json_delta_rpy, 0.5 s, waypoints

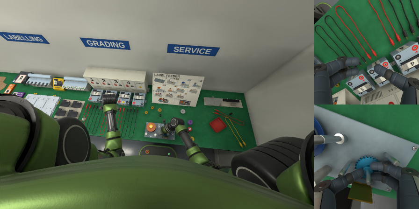R 294 -45 20, 0 0 -100, 40 -92 0, 10, tips 0 -13 129, 12 15 131, -12 13 131. L 425 379 168, 0 0 -100, 65 76 0, 28, tips 0 23 129, 12 -22 131, -12 -22 130. Base. Camera 92 6 1010, 42 4 -91, 10 -100 0

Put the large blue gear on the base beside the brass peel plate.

{"right": {"position": {"x": -0.1, "y": 0.4, "z": 21.0}, "grip": 0.15, "thumb": {"thumb_x": 0.0, "thumb_y": -4.6, "thumb_z": 0.6}, "index": {"index_x": 0.0, "index_y": 5.3, "index_z": 0.3}, "middle": {"middle_x": 0.0, "middle_y": 4.4, "middle_z": 0.4}}, "left": {"position": {"x": -0.1, "y": 0.1, "z": 0.0}, "rotation": {"roll": 0.0, "pitch": 0.1, "yaw": 0.0}, "thumb": {"thumb_x": 0.0, "thumb_y": 0.1, "thumb_z": -0.1}, "index": {"index_x": 0.0, "index_y": 0.4, "index_z": 0.0}, "middle": {"middle_x": 0.0, "middle_y": 0.7, "middle_z": -0.1}}, "base": {"forward": -0.1, "left": 0.0, "turn_left": 0.0}}
